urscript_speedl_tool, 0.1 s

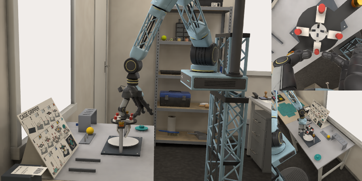R -13 399 1626, -1 100 1, 72 1 70, 29, tips 0 -27 158, 30 122 159, 0 25 160, -30 125 157. Base. Camera 574, 0 15 99, 100 -3 0

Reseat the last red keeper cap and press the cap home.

speedl(in_tool([0.001, 0.004, 0.029, 0.00, 0.00, 0.00]), a=5)
rq_move(205)
set_thumb([0.000, 0.000, 0.000])
set_index([0.000, 0.000, 0.000])
set_middle([0.000, 0.000, 0.000])
set_ring([0.000, 0.000, 0.000])
set_base([0.000, 0.000, 0.00])
